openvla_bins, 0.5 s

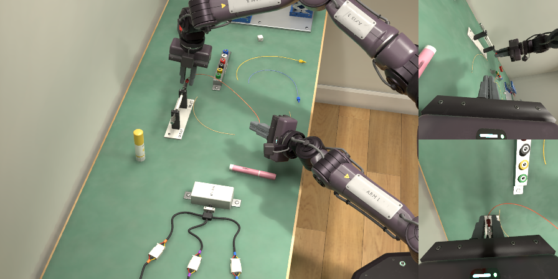R -63 -171 1991, -12 71 70, 97 22 -6, 15. L 121 -34 1822, -61 -33 72, 18 -94 -28, 0. Camera 1305, 0 -73 -69

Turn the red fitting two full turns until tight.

128 128 128 134 106 151 40 128 128 128 128 128 128 7
